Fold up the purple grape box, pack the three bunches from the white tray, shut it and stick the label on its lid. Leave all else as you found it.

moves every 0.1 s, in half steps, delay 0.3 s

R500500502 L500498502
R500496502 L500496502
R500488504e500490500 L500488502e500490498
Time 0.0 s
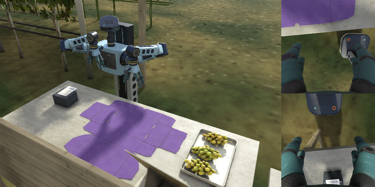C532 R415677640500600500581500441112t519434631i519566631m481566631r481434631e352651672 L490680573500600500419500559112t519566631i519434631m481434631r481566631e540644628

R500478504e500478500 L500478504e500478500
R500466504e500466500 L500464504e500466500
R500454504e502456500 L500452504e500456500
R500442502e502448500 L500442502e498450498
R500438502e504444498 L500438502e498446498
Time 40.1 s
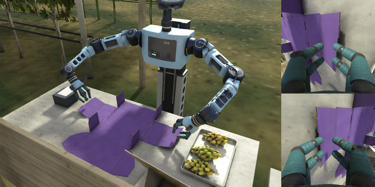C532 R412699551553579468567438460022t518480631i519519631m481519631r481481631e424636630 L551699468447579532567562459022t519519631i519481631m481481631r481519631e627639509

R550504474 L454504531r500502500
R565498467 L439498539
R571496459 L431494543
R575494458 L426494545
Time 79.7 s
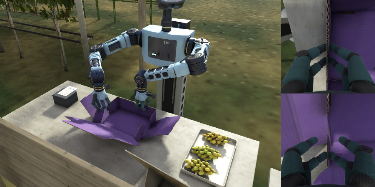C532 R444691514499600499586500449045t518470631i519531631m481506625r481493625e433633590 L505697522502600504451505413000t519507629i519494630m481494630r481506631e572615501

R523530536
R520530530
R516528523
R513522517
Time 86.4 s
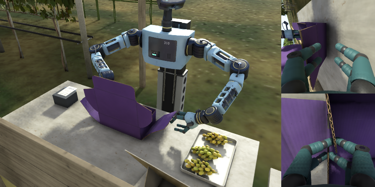C532 R453701525497600493587499450000t519507623i519520629m481506625r481493625e429637601 L548691479429556542549583472030t518523631i519477631m481477631r481523631e632628509

L418504548
L420512548
L429514543
L450512530
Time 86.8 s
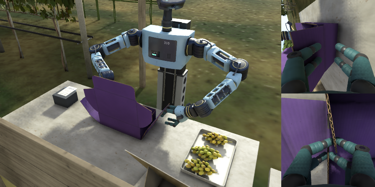C532 R453701525497600493587499450000t519507623i519520629m481506625r481493625e429637601 L535686486429556542548583472030t518523631i519477631m481477631r481523631e630628508

L473506516
Lm500499501
hold
Li500498500m500498501
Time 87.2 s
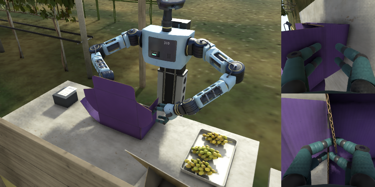C532 R453701525497600493587499450000t519507623i519520629m481506625r481493625e429637601 L523689493429556542548583472029t518523631i519478631m481478631r481523631e624630505

hold
hold
L483500511496500494500i500498501
L468500520491500485500
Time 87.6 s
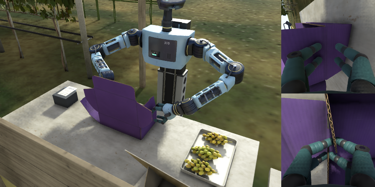C532 R453701525497600493587499450000t519506623i519520629m481506625r481493625e429637601 L522689494428556542548583472029t518523631i519478631m481478631r481523631e624630505

L460502523484500473500m500497501e465466479
L462506523481500464500e452458474
L471506518475500458500e448444474
L479508514473500454500i500501500m500496501
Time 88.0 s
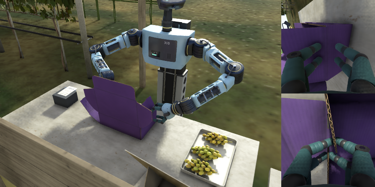C532 R453701525497600493587499450000t519506623i519520629m481506625r481493625e429637601 L521689495430558541550581471029t518523631i519478631m481478631r481523631e623629505

L483506511470500448500i500501500
L485510509470500444500
L485514507479502438500
L487520507489504437500r500499500
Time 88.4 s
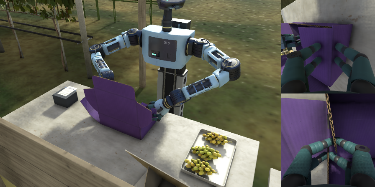C532 R453701525497600493587499450000t519506623i519520629m481506625r481493625e429637601 L516690498444576533566565462031t518523631i519476631m481476631r481524631e615622501

L491530507503504436500m500501500
L497540512515506439500r500498500e378506501
L505552518526506444500t500498500
L510560525534506450500m500503500
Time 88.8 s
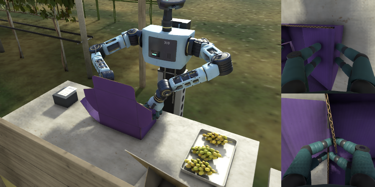C532 R453701525497600493587499450000t519507623i519520629m481506625r481493625e429637601 L515692498472593522581535454031t518524631i519477631m481475631r481524631e600613498

L512556527533504462500r500497500
L510546525528502476500m500504500
L509530517519502487500m500505500
Lr500496500
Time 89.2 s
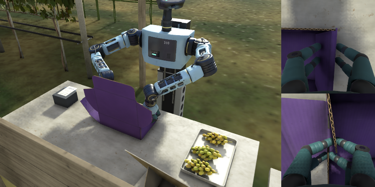C532 R452701526497600493587499450000t519507623i519520629m481506625r481493625e429637601 L515699501504594534588513454031t518524631i519477631m481474632r481524631e581616498

Lt500497499m500505499
Lm500505499
Lr500495499
hold
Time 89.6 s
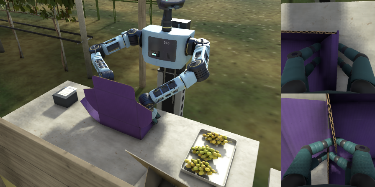C532 R452701526497600493587499450000t519507623i519520629m481506625r481493625e429637601 L517704504514588545588510454031t518524631i519477631m481475632r481525632e575623500

Li500510500m500509501
Li500517495m500511499
Lt500497500i500516495
Li500516494m500506499r500495499
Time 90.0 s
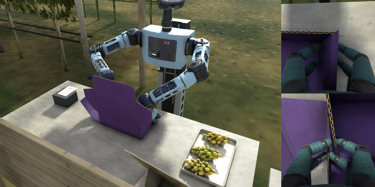C532 R452701526497600493587499450000t519507623i519520629m481506625r481493625e429637601 L517705504514588546588510454030t518524631i519477631m481476632r481524632e575623500

Li500516493m500504499
Lt500496499
hold
Lm500504500
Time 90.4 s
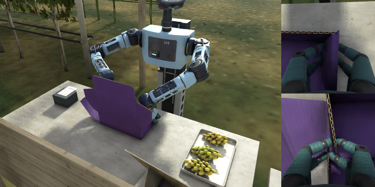C532 R452701526497600493587499450000t519507623i519520629m481506625r481493625e429637601 L517705504515588546588509454021t518524631i519487630m481482632r481525632e575623500

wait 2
L504502500498500496500t500489496i500512495m500520491r500482494
L506502498495500492500t500477491i500527485m500535480r500466484
L506502496493500487500t500469485i500537473m500544468r500455473
L508502497491500485500t500471486r500457474
L506500496491498487500i500532476m500535474
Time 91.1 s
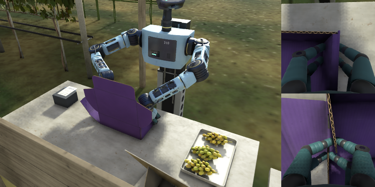C532 R452701526497600493587499450000t519507623i519520629m481506625r481493625e429637601 L517705504515588545588509454019t518524631i519489629m481483633r481524631e575623500

L504498496493500487500t500477489i500528479m500531476r500464477
Lr500465478
L504498498498500494500i500528480m500532475
Lm500533474
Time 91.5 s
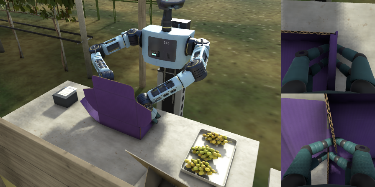C532 R452701526497600493587499450000t519507623i519520629m481506625r481493625e429637601 L518705504521589541589500454003t518516628i519497626m481496627r481515629e572623501

hold
hold
L504500498500500502500t501481492i500522486m500528480r500471483
L506502498502500504500t501484494i500518490m500524484r500476487
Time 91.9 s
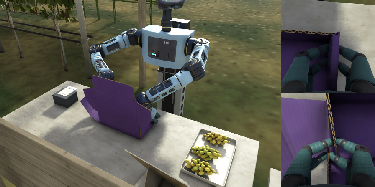C532 R452701526497600493587499450000t519507623i519520629m481506625r481493625e429637601 L518705503524589540588497454003t518516629i519497626m481495628r481514629e571623501

L506508498504498502500t501486495i500515492m500522486r500479489
L506512500506498498500t500488496i500513493m500520488r500481491
L504516502508498497500t500489496i500512494m500518489r500483492
L506522502510500495500t500490497i500510495m500517490r500484493
L506526502513500493500t500491497i500509496r500485494
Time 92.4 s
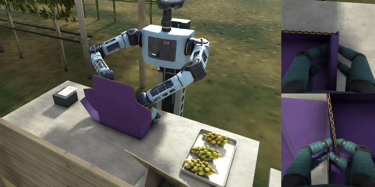C532 R452701526497600493586499450000t519507623i519520629m481506625r481493625e429637601 L518705503523589541589499454003t519516629i519497627m481495628r481514630e572623501

L506530502515498493500i500511494m500514493r500484493
L508532505515498493500i500511495m500513494
R500502496500500500500 L500502496500500500500r500485494
hold
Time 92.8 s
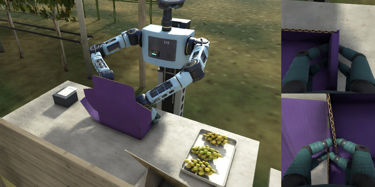C532 R452701526497600493586499450000t519507623i519520629m481506625r481493625e429637601 L518706503524587543588498453004t519517629i519496627m481495628r481515630e570625501

hold
hold
hold
Rt501513490i500480493m500488494r500512494 L502506502506500498500i500511494
